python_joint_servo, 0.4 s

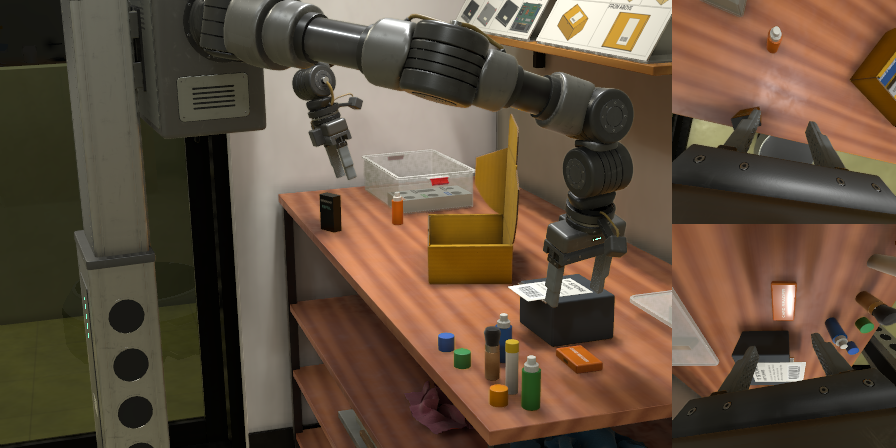R joints 79 63 -101 66 -65 20 -2, 497 -545 892, 4 29 -96, -99 -12 -8, 74. L joints 87 51 -112 130 -59 -29 -17, 426 272 921, 26 -13 -96, 0 -99 14, 64. Torso joints 810. Base. Camera -313 -1810 1406, 31 91 -26, 94 -33 -3
right.servo_j([1.379, 1.096, -1.766, 1.159, -1.134, 0.352, -0.035])
right.gripper.move(0.074)
left.servo_j([1.523, 0.884, -1.960, 2.270, -1.036, -0.514, -0.292])
left.gripper.move(0.064)
torso.move(0.810)
base.move(0.000, 0.000, 0.000)

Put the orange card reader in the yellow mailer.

right.servo_j([1.320, 1.050, -1.750, 0.990, -1.135, 0.420, 0.082])
left.servo_j([1.523, 0.885, -1.960, 2.270, -1.036, -0.514, -0.292])
